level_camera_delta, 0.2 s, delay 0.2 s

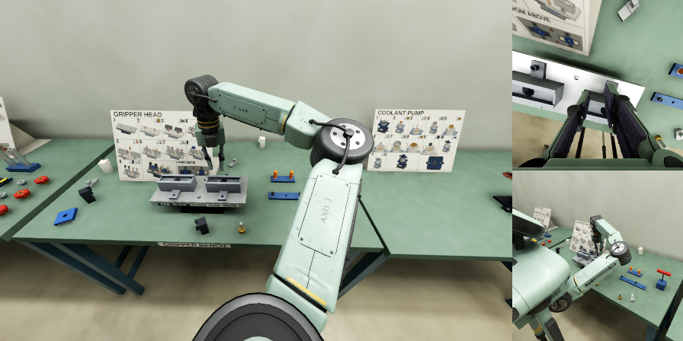R -144 380 476, -2 100 0, 97 2 23, 25. Base. Head 1 41. Camera 538, 0 65 76, 100 0 0

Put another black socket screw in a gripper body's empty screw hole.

R598506494499500499500 B500500500
